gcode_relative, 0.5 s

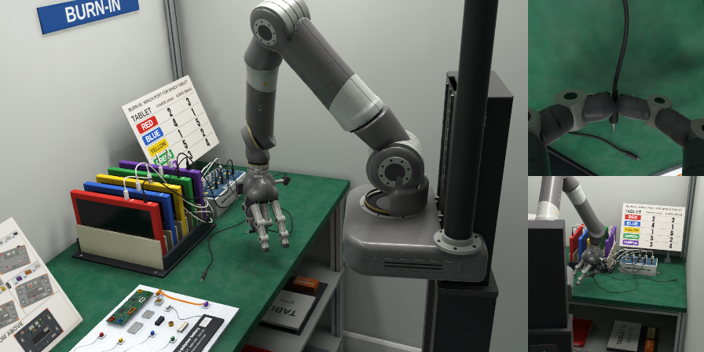R 425 -188 66, 6 11 -99, -61 79 5, 1, tips 0 -14 158, 30 111 168, 0 10 160, -30 111 167. Base. Camera 108 1139 854, 19 -89 -41, -98 -19 -6

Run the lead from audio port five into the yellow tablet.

G91 G1 X57.9 Y-16.0 Z78.2 A-17.9 B-11.2 C27.7 S0.0
M100 (thumb) 0.0 3.2 -1.9
M100 (index) 0.0 -4.6 2.7
M100 (middle) 0.0 -4.0 -2.4
M100 (ring) 0.0 -2.7 1.8
